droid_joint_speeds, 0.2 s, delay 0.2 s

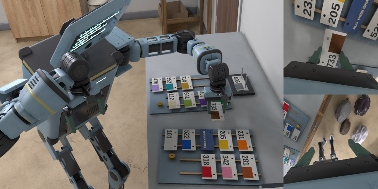R joints 141 37 -70 106 -60 115 -101, 398 -167 363, 0 0 -100, 0 -100 0, 110. L joints 104 70 -78 99 85 -90 -18, 491 432 71, 0 0 -100, -73 -68 0, 55. Torso joints 395. Base. Camera 1186 -592 1088, -61 52 -59, 69 71 -9

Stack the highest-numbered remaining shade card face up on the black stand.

[0.00, 0.00, 0.00, 0.00, 0.00, 0.00, 0.00, 0.00, 0.02, 0.33, 0.15, -0.31, 0.09, -0.14, -0.59, 0.57, 0.000, 0.000, 0.000, 0.00]
